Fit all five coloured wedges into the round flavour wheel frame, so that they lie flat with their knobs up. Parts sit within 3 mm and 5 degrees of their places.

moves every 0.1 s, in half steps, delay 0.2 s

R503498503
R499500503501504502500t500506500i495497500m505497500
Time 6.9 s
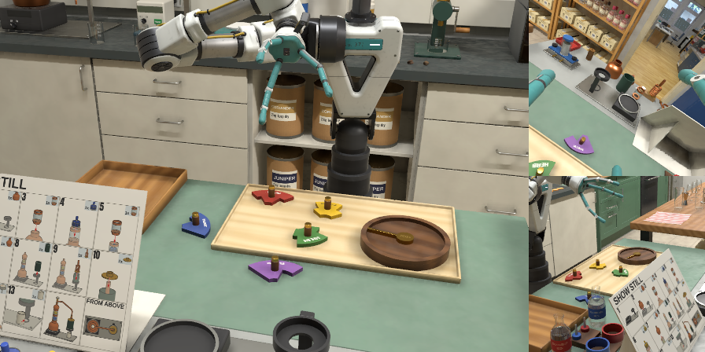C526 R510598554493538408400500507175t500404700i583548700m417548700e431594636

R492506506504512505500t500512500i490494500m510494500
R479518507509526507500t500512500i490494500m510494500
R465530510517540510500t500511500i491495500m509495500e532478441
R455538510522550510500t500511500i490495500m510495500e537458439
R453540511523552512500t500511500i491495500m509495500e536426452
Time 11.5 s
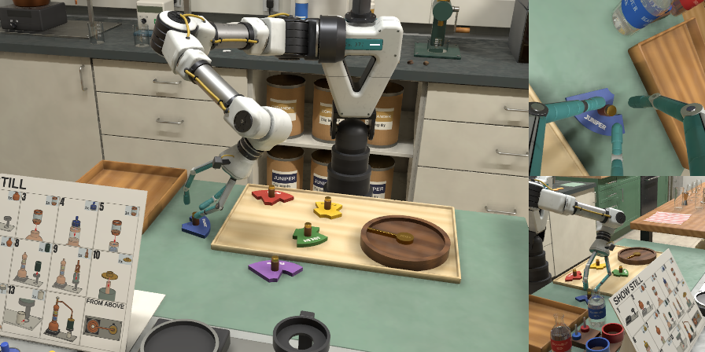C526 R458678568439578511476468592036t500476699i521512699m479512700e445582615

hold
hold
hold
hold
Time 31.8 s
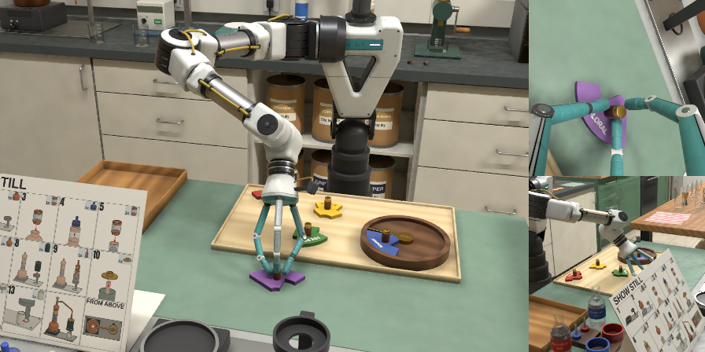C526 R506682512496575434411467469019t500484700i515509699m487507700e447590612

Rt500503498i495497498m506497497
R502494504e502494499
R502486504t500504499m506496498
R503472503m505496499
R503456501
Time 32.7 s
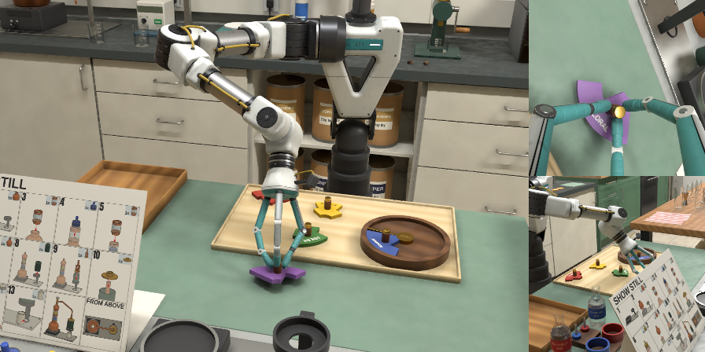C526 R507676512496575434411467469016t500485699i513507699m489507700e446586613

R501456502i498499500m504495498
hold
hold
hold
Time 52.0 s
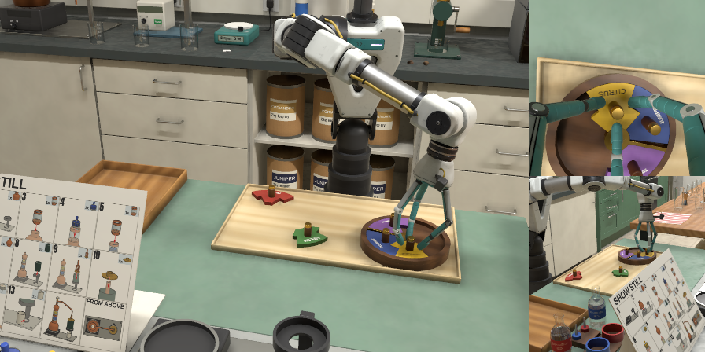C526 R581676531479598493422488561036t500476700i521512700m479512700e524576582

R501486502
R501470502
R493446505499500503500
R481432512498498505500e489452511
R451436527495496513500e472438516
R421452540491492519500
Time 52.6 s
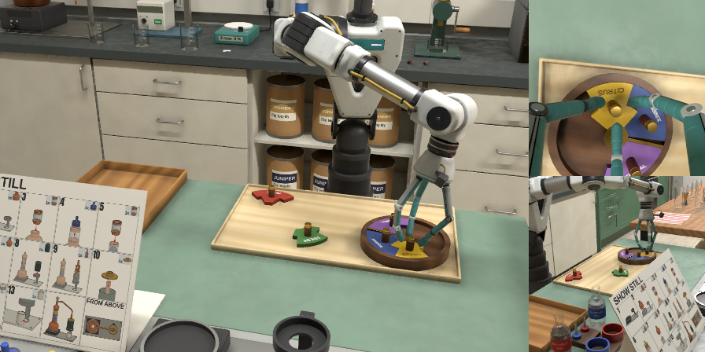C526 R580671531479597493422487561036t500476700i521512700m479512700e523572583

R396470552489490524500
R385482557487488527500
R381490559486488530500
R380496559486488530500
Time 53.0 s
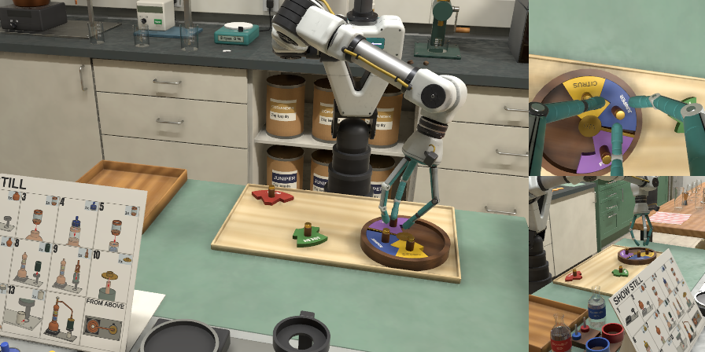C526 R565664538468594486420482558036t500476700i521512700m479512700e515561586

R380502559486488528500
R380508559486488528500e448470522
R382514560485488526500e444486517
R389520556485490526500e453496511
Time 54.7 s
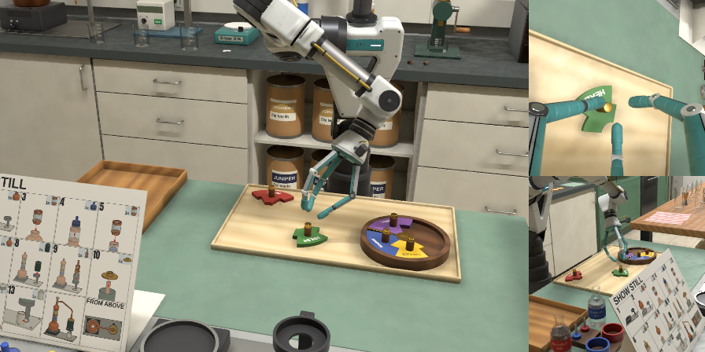C526 R527670553447578466420468552036t500476700i521512700m479512700e498558590

R497548497e483560481
R500542500e484556483
R501534502
R501520502
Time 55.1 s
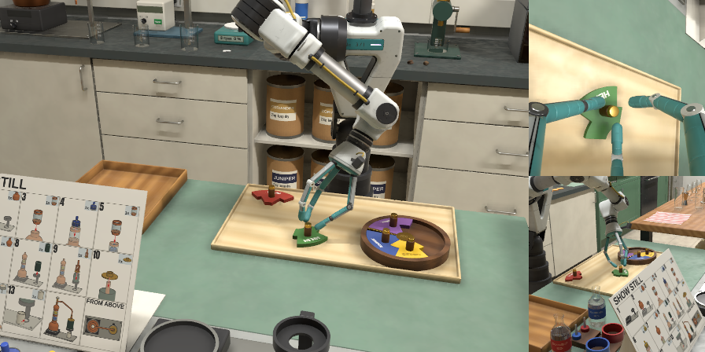C526 R526678553447578466421468552036t500476700i521512700m479512700e496565588

hold
hold
hold
hold
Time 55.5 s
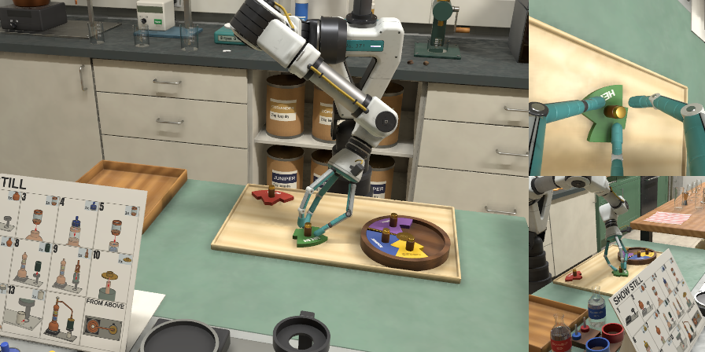C526 R526680553447578466420468552036t500476700i521512700m479512700e496568587

hold
Rt500503500i497498500m503498500
Rt500505500i495497500m504497500
Rt500505500m504497500
Rt500505500i495497500m505497500
Rt500505500i495497500m505498500
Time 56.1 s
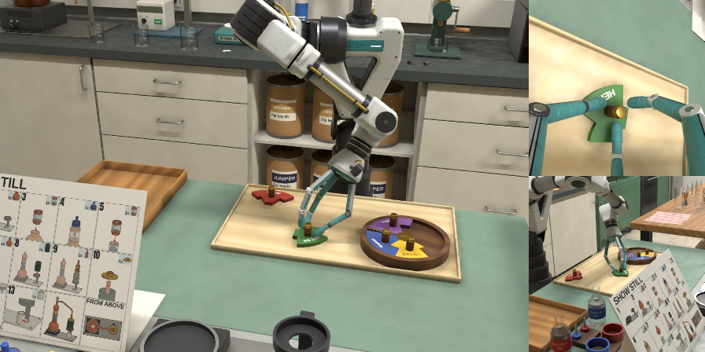C526 R526680553447578466420468552026t500480700i517510700m483510700e496568587

Rt500505500i495497500m505498500
Rt500505500i495497500m505497500
Rt500502499i497498499m503498499
Rt500503499i495497498m505497498
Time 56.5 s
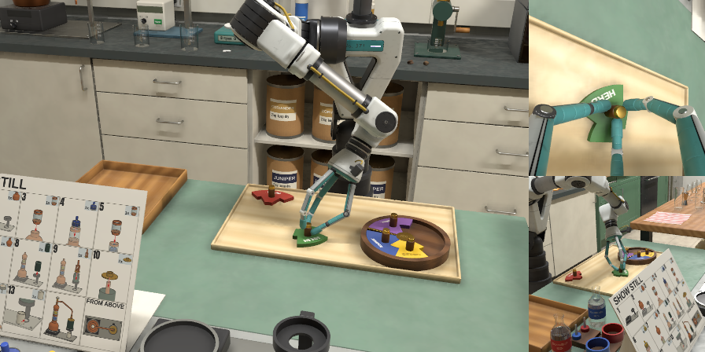C526 R526680553447578466420468552017t500485700i513507701m487508700e496568587

R501490502t500503498
R503480501i495498498
R503464503
R503450503
R501438502
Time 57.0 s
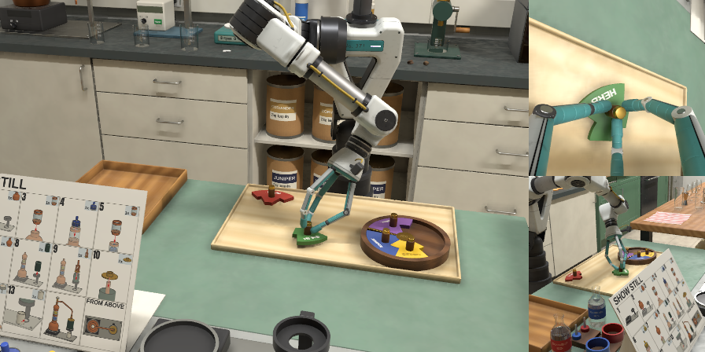C526 R526677553447578466420468552016t500485699i512507699m487508700e495566587

R501432502
R501438502500502500500
R503448501
R503466501
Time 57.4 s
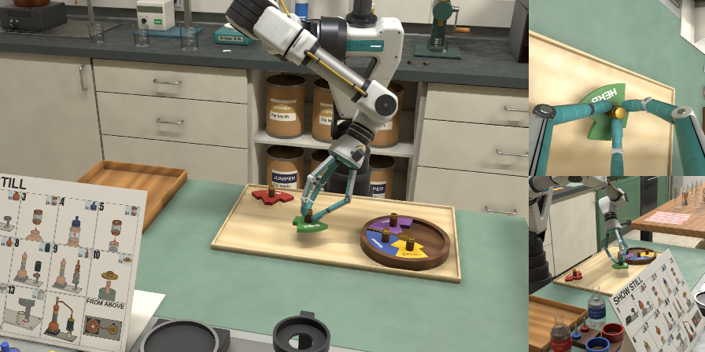C526 R526669553447578466420469552016t500485699i512507699m487508700e493561590

hold
hold
hold
hold
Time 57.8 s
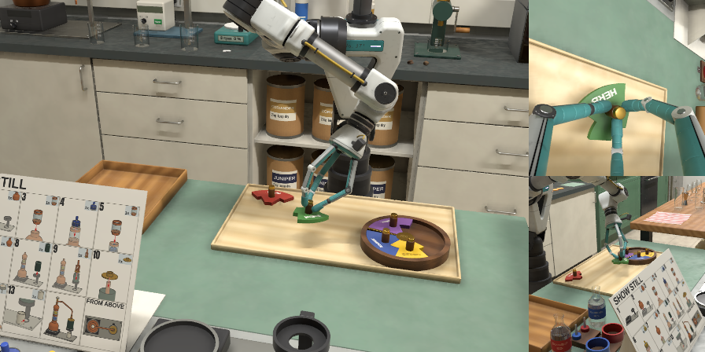C526 R526665553447578467421469552016t500485699i512507699m487508700e492559591

R508488503500494500500i497498499m504496498
R517478504500488500500
R535470505499470498500e501474513
R553468508498454496500
R568470508498442494500
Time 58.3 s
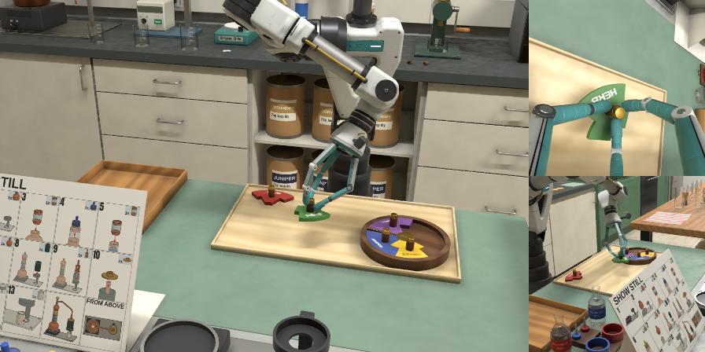C526 R528663553449578464418469547016t500485699i512507699m487507700e492557592

R577476509498434494500
R581482507500430494500
R581484507500428496500
R581488507502428495500
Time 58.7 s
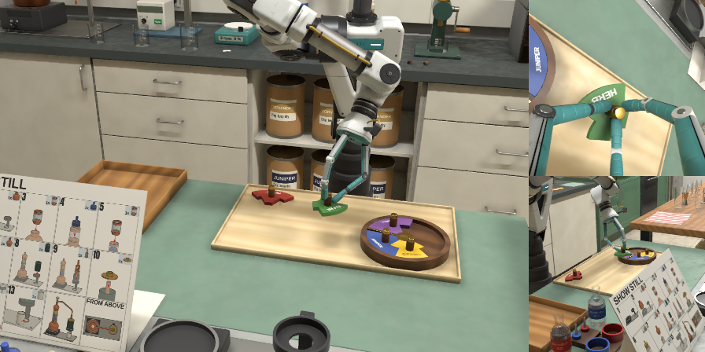C526 R540659552466579449406472518016t500485699i512507699m487507700e491552595

R580490505502428495500e470492517
R582492504501428493500e463500516
R581492503501428493500e461506514
R581494503502428495500e459514511
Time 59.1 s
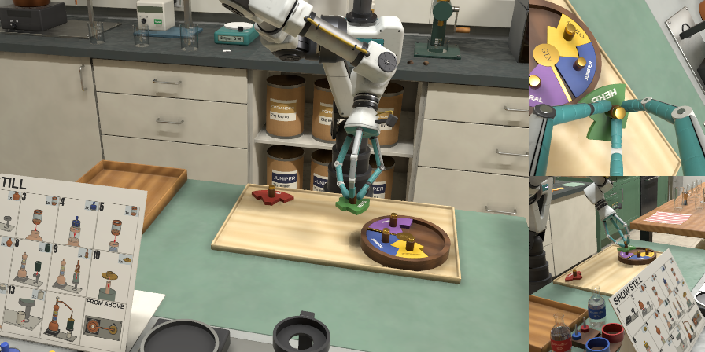C526 R556658552494580441406475476016t500485699i512507699m487507700e487551597

R581496501502428495500e461514510
R581498501504428494500
R582500498505428496500
R582502498505428496500
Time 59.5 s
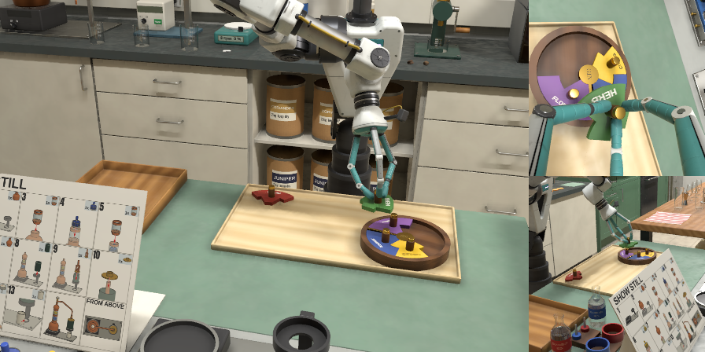C526 R568658552515581443419477446016t500485699i512507699m487507700e482552599

R583506496505428496500
R583510496505428496500
R580516494505432496500
R565536494503446497500e504558472
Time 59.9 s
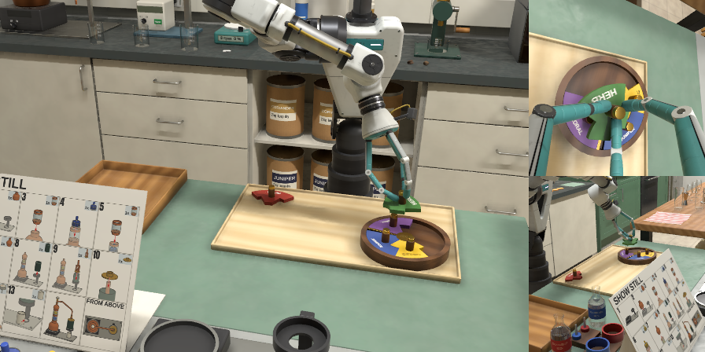C526 R582659553536582456446480418016t500485699i512507699m487507700e479557597

R544556497501462497500
R525562498
R512554502499490498500
R505534502m505497498
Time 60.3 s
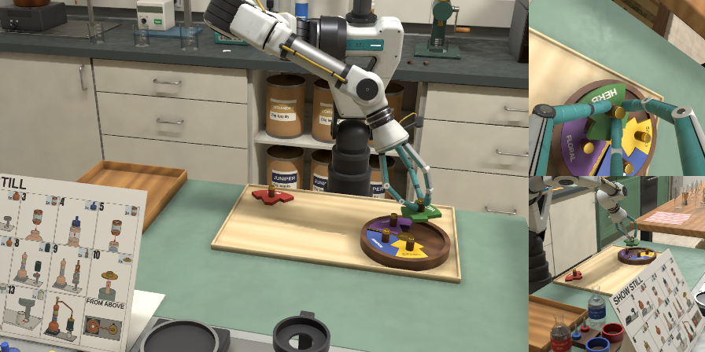C526 R591666552546583468467482407016t500485699i512507699m487507700e481565593

hold
hold
hold
hold
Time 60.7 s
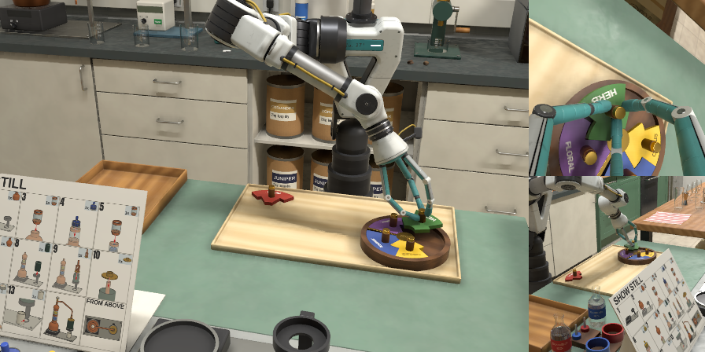C526 R592671552547582468468482407016t500485699i512507699m487507699e481568592

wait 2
R503506501500498500500
R503512501502496499500
R502516499
R500514500
R499508498498500501500
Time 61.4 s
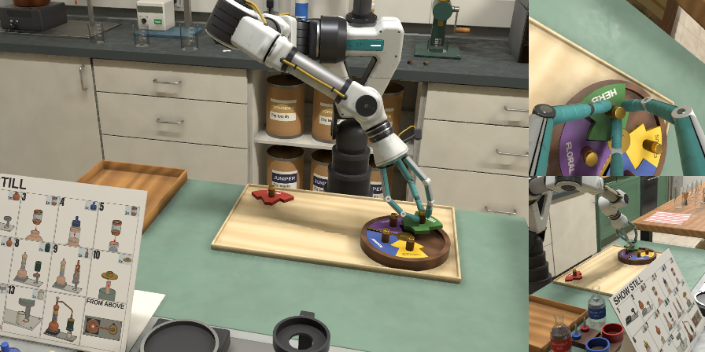C526 R592672552548582469469483406016t500485699i512507699m487507699e481570591

R497506499495500504500
R502506504493500509500
R507510506489500515500
R510512509486500519500e554470488
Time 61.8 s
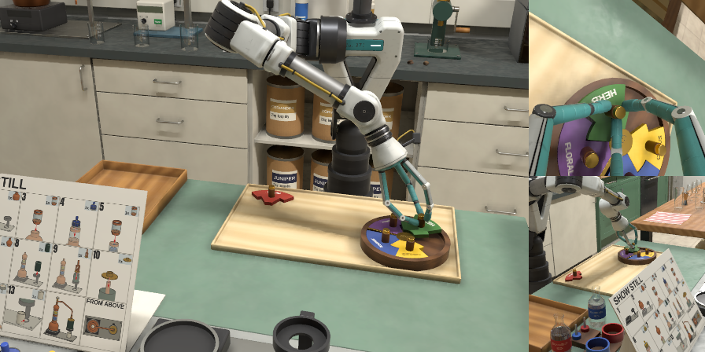C526 R591674552547583468470481406016t500485699i512507699m487507699e482570591

R512512508484500520500e560470488
R508508508488496514500e541478494
R503504507493492509500
R500500504497492503500
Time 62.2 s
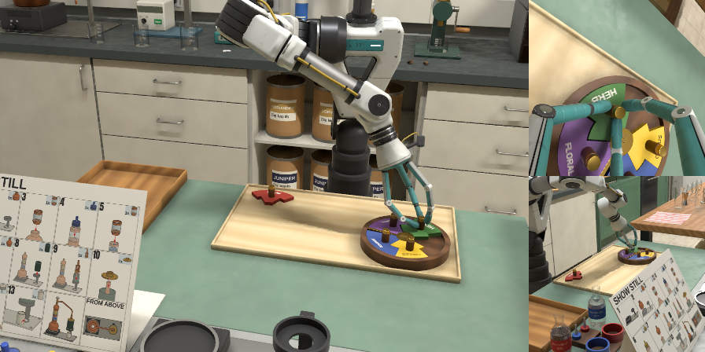C526 R592676552540584463472473408016t500485699i512506699m487507699e491565589

hold
Rt500503500i497497499
hold
hold
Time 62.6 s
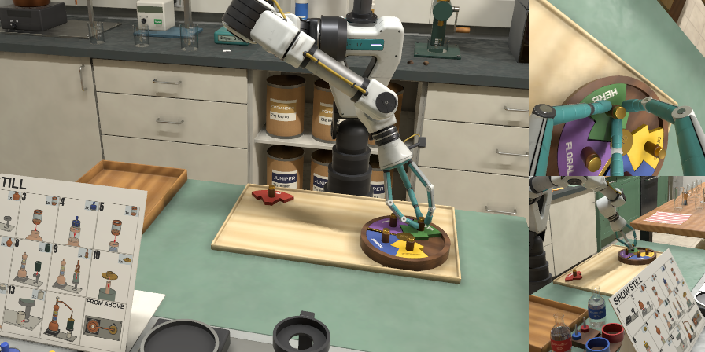C526 R592677553539584463476471407016t500485699i512507700m488507699e491564589

hold
Rt500502499i498498499m503498499
Rt500501500i499499500m501499500
Rt500499500i501500500m499500500
Rt500499500i501501500m499501500
Rt500498500i502501500m498501500
Rt500497500i502501500m498501500
Rt500494500i505503500m495503500
Rt500493500i507504500m494504500
Rm495503500
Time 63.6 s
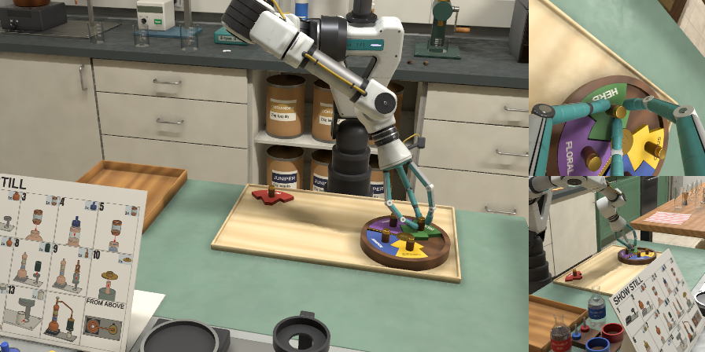C526 R592677553539584463476471407024t500480700i516509700m484509699e491565589

hold
hold
hold
hold
hold
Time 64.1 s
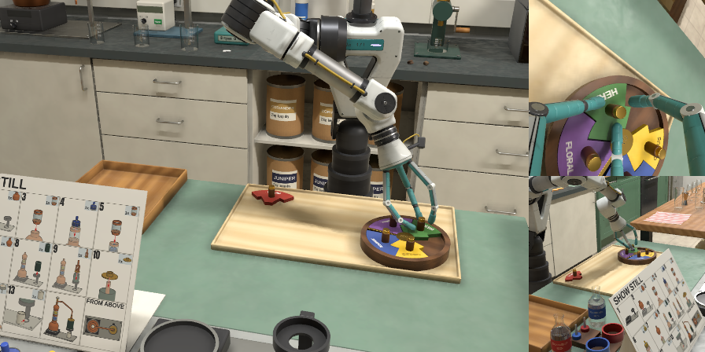C526 R592677553539584463476471407036t500475700i522512700m479512700e491565589

R502500504
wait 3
R501486502
R499470503500498500500
R492442508501498502500i499500500
R478426516502496504500
R448428531504490505500
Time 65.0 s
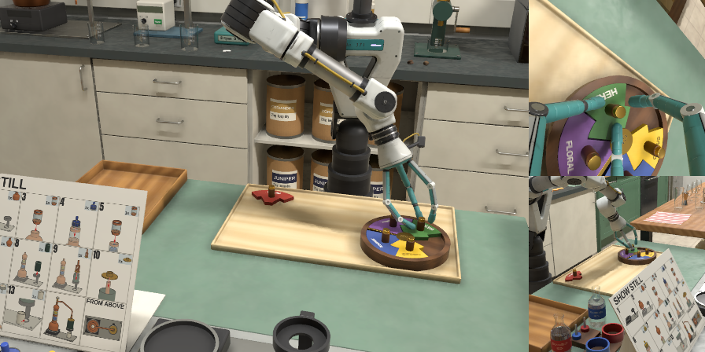C526 R591673553539584463477471407036t500475700i522512700m479512700e489563591

R414442547508484508500
R387460561510480509500e371496570
R375472568511478511500
R372480571512478512500
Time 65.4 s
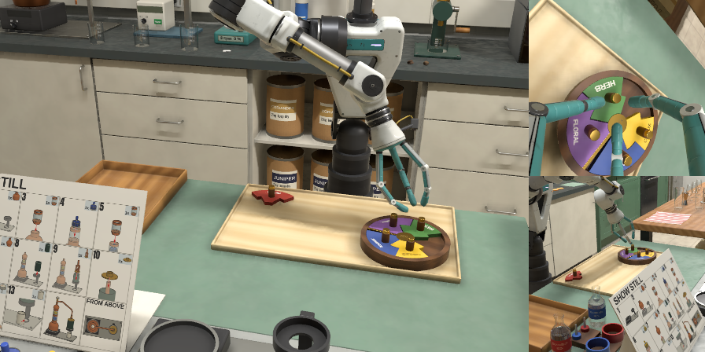C526 R583664558539586467483472406035t500475700i521512700m479512700e476558599

R370486572510478513500
R370490572510478513500e367554597
R371494574510478513500e374564603
R371496574511476515500e383560610
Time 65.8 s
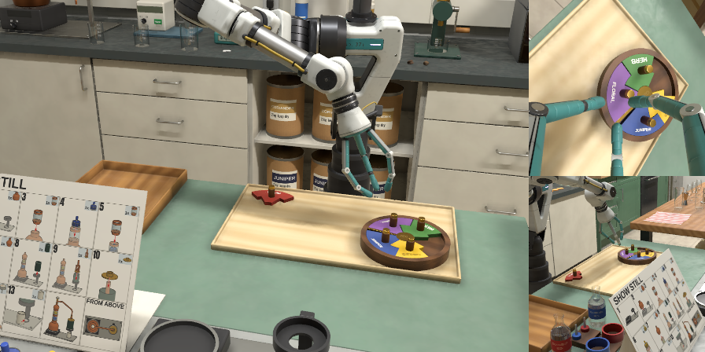C526 R559661571536590477497477403035t500475700i521512700m479512700e455562613

R370498572511476515500e394570614
R371500574509478516500e402574622
R370500572509478516500e414572625
R371504574507478517500
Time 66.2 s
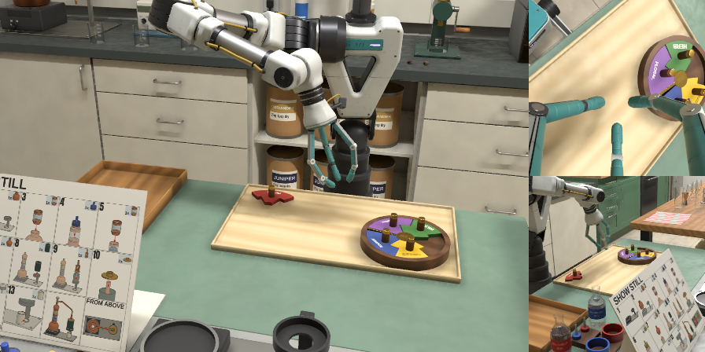C526 R538661582532594486511482402035t500475700i521512700m479512700e437572630

R372508571507478517500e437578629
R375514570507478517500
R382520565504480516500
R405524553504484514500
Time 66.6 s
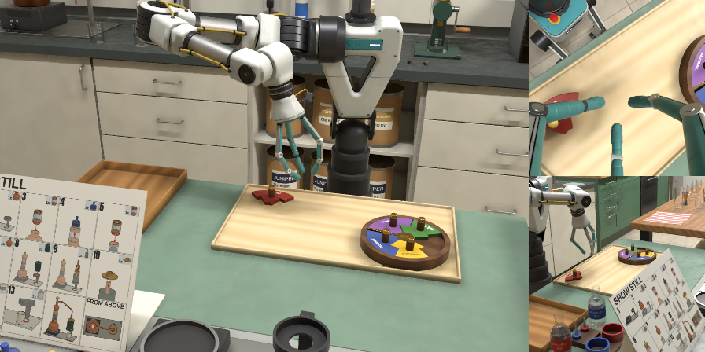C526 R520662593527596491522485404035t500475700i521512700m479512700e426584651

R434524539502488510500
R464518522503494507500
hold
hold
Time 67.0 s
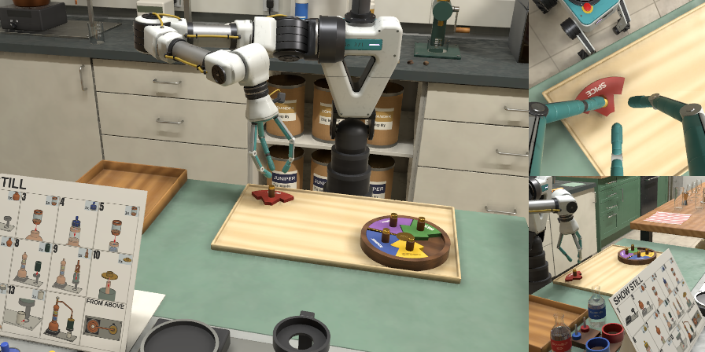C526 R505666601522597495531488406035t500475700i521512700m479512700e423592664

hold
hold
R504506500
R505514502
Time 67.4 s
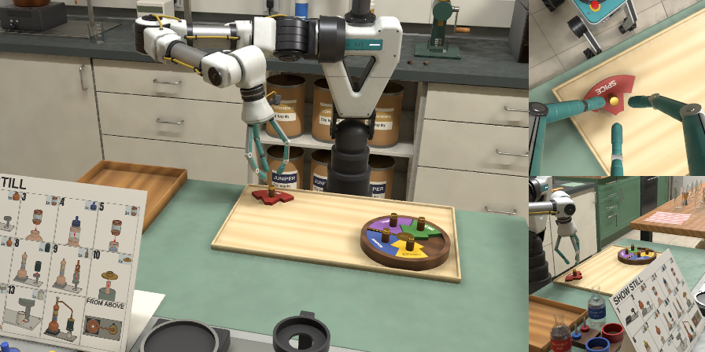C526 R503667602520598496531490406035t500475700i521512700m479512700e423592664

R508528503
R510538504
R508544503
R507548501
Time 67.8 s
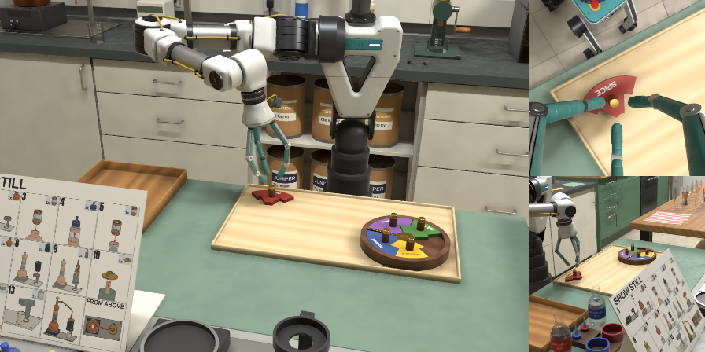C526 R504671602520598496531490406035t500475700i521512700m479512700e423592663

R503542503
R503534503
hold
R503508501
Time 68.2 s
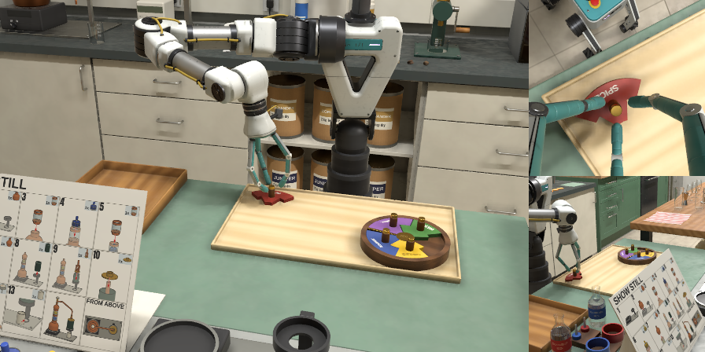C526 R504678602520598496531490406035t500475700i521512700m479512700e423593662

hold
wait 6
Rt500505500i495497500m504497500
hold
Rt500505500i495497500m504497500
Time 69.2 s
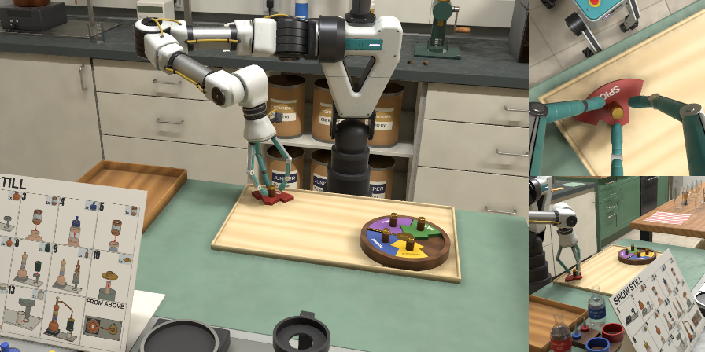C526 R504680602520598496531490406035t500476700i521512700m479512700e423593661

Rt500505500i495497500m505498500
Rt500505500i495497500m505498500
Rt500505500i495497500m505498500
Rt500505500i494497500m504497500
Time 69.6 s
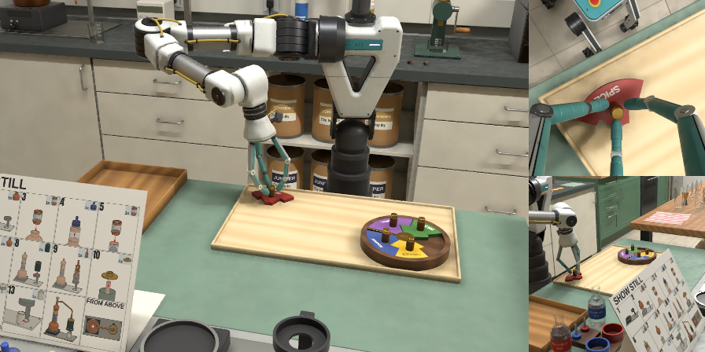C526 R504680602520598496531490406020t500483700i513508700m486508700e423593661

Rt500501500i498499499m501499500
R502498499t500504498i494497497m505497498
hold
R503494501
R503486501
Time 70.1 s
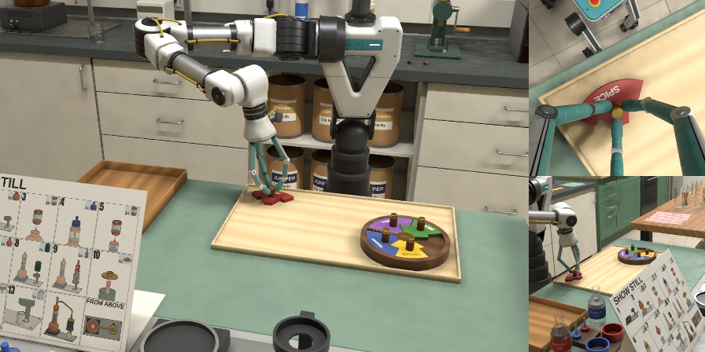C526 R504680602520598496531490406014t500486699i511506700m488507700e423593661

R503472503
R503456501
R503444501
R501434502
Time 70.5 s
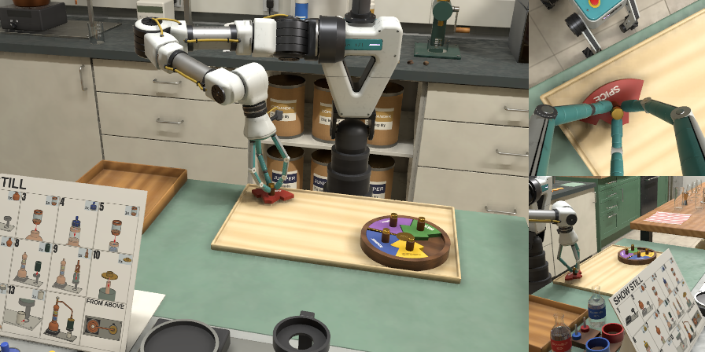C526 R504675602520598496531490406014t500486699i511507700m488507700e423593662

R503436503
R503442503
R503458503
R503472501
